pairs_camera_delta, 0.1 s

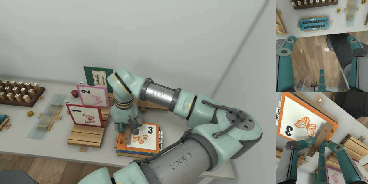R -52 139 598, -6 70 72, -99 -10 2, 12, tips 0 -30 146, 6 3 147, -6 2 147. L -622 -42 370, -5 70 71, 94 -19 27, 142, tips 0 82 147, 71 -41 147, -71 -41 147. Base. Camera 595, 5 -70 -71

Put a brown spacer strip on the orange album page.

R: position x=-2 y=+4 z=-2 rotation rx=-0.3 ry=-0.2 rz=+0.1 grip=-12 thumb thumb_x=+0 thumb_y=+7 thumb_z=-2 index index_x=-10 index_y=-5 index_z=-5 middle middle_x=+10 middle_y=-5 middle_z=-6 | L: position x=+0 y=+0 z=+0 rotation rx=+0.1 ry=+0.0 rz=+0.0 | base forward=+0 left=+0 turn_left=+0.0
